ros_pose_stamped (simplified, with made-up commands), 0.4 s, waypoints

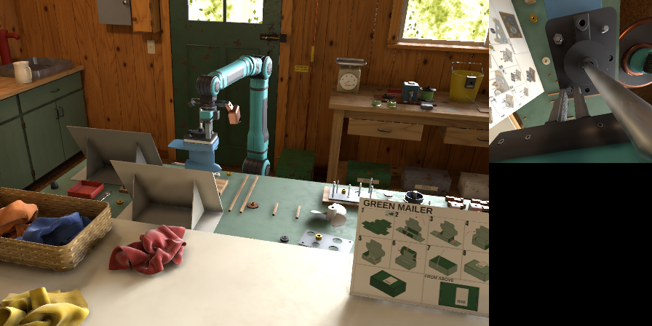R 605 -116 283, 0 0 -100, -100 -4 0, 14. Base. Camera 2325 427 967, -89 -20 -41, -22 97 2
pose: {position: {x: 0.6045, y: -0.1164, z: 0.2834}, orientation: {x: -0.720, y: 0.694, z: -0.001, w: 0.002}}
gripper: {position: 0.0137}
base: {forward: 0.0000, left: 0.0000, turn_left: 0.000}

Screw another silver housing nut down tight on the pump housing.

pose: {position: {x: 0.6081, y: -0.1183, z: 0.2831}, orientation: {x: -0.314, y: 0.949, z: -0.001, w: 0.000}}
gripper: {position: 0.0071}
base: {forward: 0.0000, left: 0.0001, turn_left: 0.000}
